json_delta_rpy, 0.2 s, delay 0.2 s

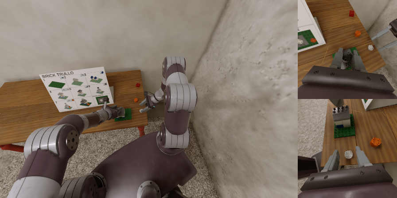R 379 -204 52, 23 67 -70, 95 -32 1, 51. L 435 -43 108, 44 -57 -69, -79 -62 0, 30. Base. Camera 2 -37 787, 48 -28 -83, -51 -86 0

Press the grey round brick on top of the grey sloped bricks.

{"left": {"position": {"x": -0.8, "y": -0.6, "z": -3.0}, "rotation": {"roll": -0.2, "pitch": -0.4, "yaw": -0.5}, "grip": 0.22}}
